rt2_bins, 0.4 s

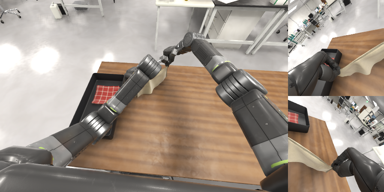R 678 -75 142, 1 0 -100, 69 72 1, 0, tips 13 45 123, 22 48 125, 5 51 126, -13 47 122, -27 49 109. L 504 91 143, 1 1 -100, -69 -72 -1, 0, tips 16 -41 124, 22 -53 126, 6 -50 126, -13 -47 122, -28 -49 109. Base. Head 6 54. Camera 68 7 649, 58 6 -82, 10 -100 0

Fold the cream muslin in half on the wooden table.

0 116 115 117 135 121 128 255 128 128 128 128 128 128 128 128 128 128 128 128 128 128 128 116 115 117 135 120 128 255 128 128 128 128 128 128 128 128 128 128 128 128 128 128 128 128 128 128 128 128
